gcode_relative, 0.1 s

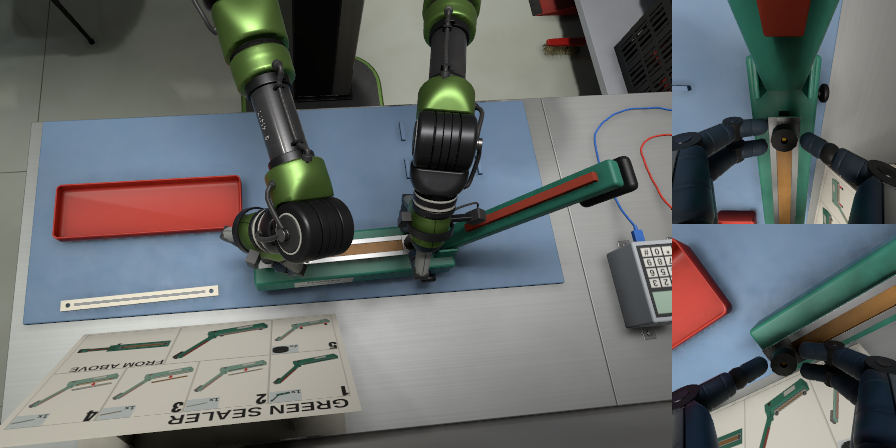R 660 -145 951, 0 0 -100, 43 90 0, 30, tips 0 -24 129, 12 23 131, -12 23 131. L 655 91 951, 0 0 -100, 100 -8 0, 30, tips 0 24 130, 12 -23 131, -12 -23 131. Base. Camera 876 -108 1756, -31 9 -95, 9 99 6

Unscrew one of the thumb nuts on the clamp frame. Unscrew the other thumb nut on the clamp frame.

T1 G91 G1 X0.7 Y0.5 Z-0.2 A0.4 B-0.2 C0.4 S23.7
T1 M100 (thumb) 0.0 4.8 0.1
T1 M100 (index) 0.0 -5.1 0.1
T1 M100 (middle) 0.0 -5.5 0.1
T2 G91 G1 X0.0 Y0.0 Z0.0 A0.0 B0.0 C0.0 S23.9
T2 M100 (thumb) 0.0 -4.9 -0.1
T2 M100 (index) 0.0 5.1 0.1
T2 M100 (middle) 0.0 4.8 0.0
